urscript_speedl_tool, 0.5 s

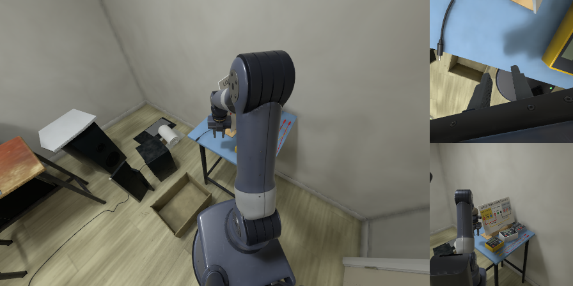R 22 579 498, 0 100 -1, 100 0 1, 33. Base. Camera 687, 0 79 61, 100 0 0

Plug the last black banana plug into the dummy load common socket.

speedl(in_tool([0.058, -0.179, 0.088, 0.07, -0.55, 0.41]), a=5)
rq_move(179)
set_base([0.000, 0.000, 0.000])
